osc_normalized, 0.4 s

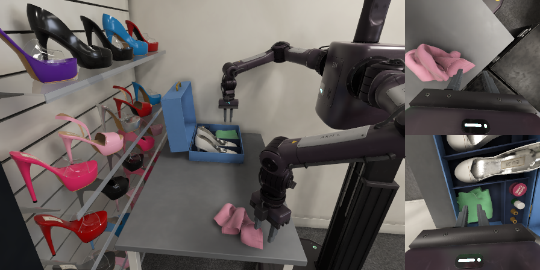R 500 -386 148, -4 3 -100, 100 4 -4, 20. L 329 344 71, 2 -3 -100, -67 74 -3, 46. Base. Camera 436 890 629, 15 -90 -42, -98 -18 2

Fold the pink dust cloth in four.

[0.003, 0.347, 0.216, 0.299, -0.061, -0.225, 0.35, 0.005, 0.006, -0.303, -0.002, 0.000, -0.058, 0.17, 0.000, 0.000, 0.000]
